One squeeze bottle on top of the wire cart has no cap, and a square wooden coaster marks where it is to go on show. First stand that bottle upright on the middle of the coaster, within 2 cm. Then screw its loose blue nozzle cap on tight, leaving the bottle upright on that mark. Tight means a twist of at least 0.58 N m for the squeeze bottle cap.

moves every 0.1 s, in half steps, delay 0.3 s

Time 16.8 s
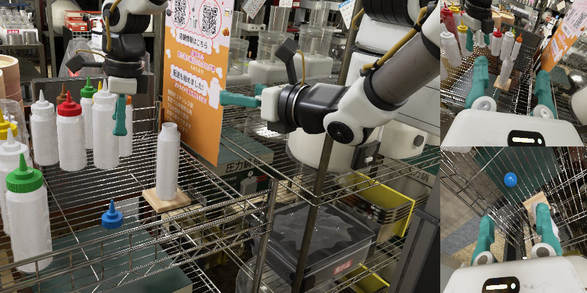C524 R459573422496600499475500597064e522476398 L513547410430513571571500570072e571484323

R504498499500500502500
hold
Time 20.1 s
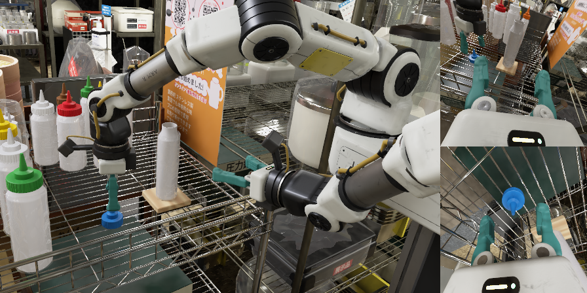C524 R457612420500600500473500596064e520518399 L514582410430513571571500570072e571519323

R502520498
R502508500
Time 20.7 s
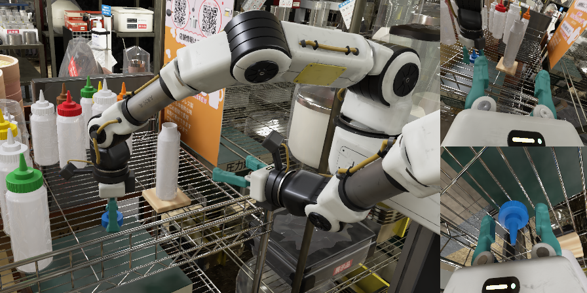C524 R457624420501600500473500596061e517526400 L514582410430513571571500570072e571519323

hold
hold
hold
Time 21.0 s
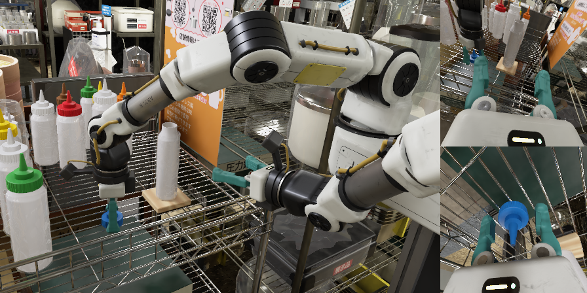C524 R457624420501600500473500596061e517526400 L514582410430513571571500570072e571519323

hold
R502494500
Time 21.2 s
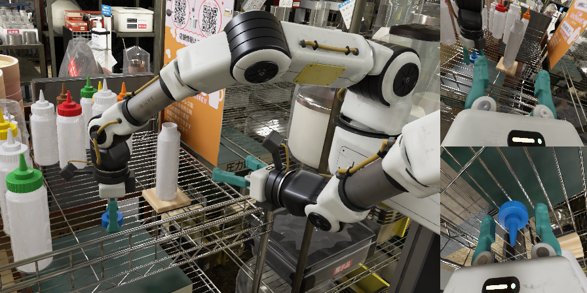C524 R457624420501600500473501596042e517526400 L514582410430513571571500570072e571519323

R502482500
R502466500 L502498502
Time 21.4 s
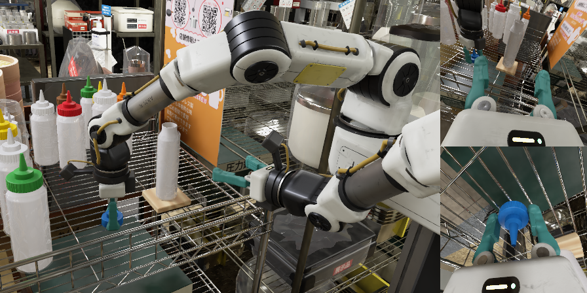C524 R457624420501600500473500596041e517526400 L514582410430513571571500570072e571519323

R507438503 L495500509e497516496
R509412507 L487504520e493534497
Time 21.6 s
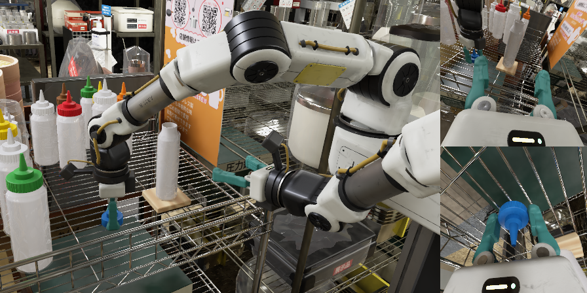C524 R457623420501600500473500596041e517525400 L514582410430513571571500570072e571519323

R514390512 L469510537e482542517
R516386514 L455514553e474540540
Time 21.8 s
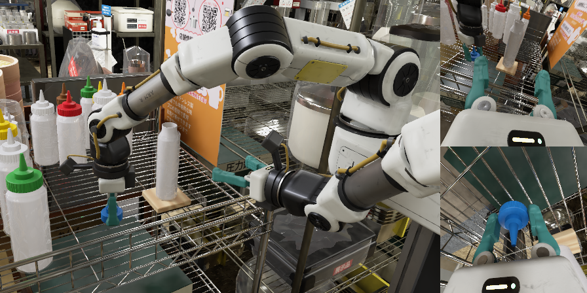C524 R457620420500600500473500596041e518524400 L513582410430513571571500570072e571519323

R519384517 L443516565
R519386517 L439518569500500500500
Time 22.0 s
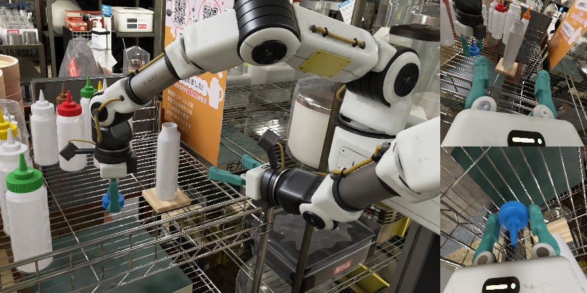C524 R457611421500600500473500596042e520518399 L511583413430513571571500570072e570521323

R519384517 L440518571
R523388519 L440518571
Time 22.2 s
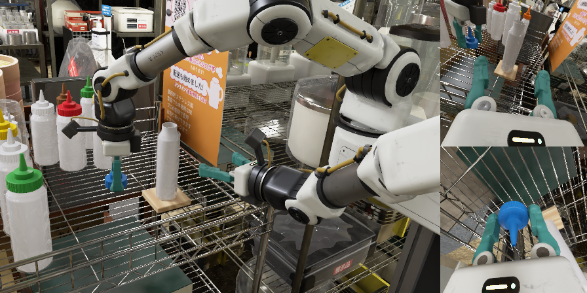C524 R459600423500600500473500596042e523510399 L506584418430512571571500570072e568525326

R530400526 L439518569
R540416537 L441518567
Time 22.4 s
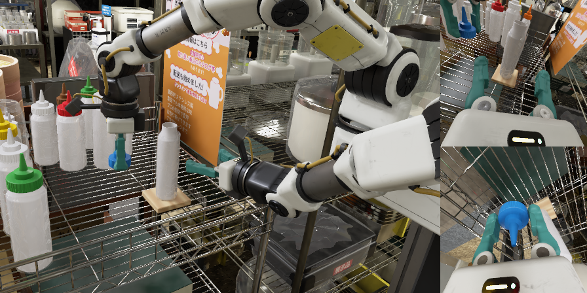C524 R461586425500600500473500596042e528501399 L498587427431512571572500570072e564532336

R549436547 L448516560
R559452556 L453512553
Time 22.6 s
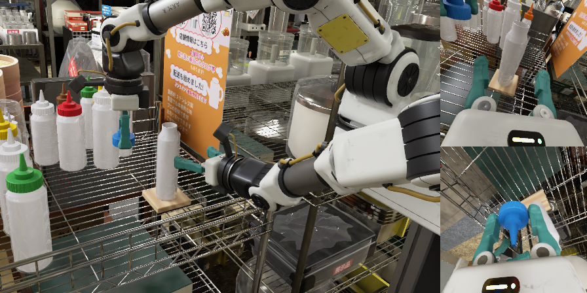C524 R462578426500600500473500596042e530498399 L493588432431512571572500570072e563534340

R566470563 L460506544
R568484565 L465504537
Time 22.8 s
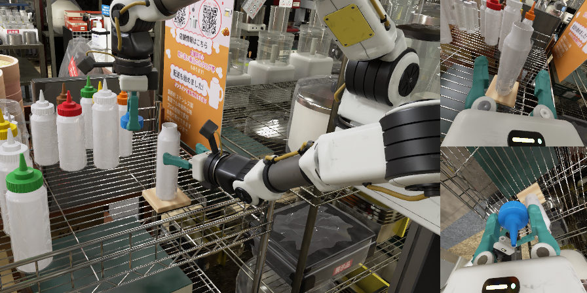C524 R466571430500600500473500596041e534493400 L487590439431512571572500570072e562538347

R556494552 L474502528
R540498537 L483502519
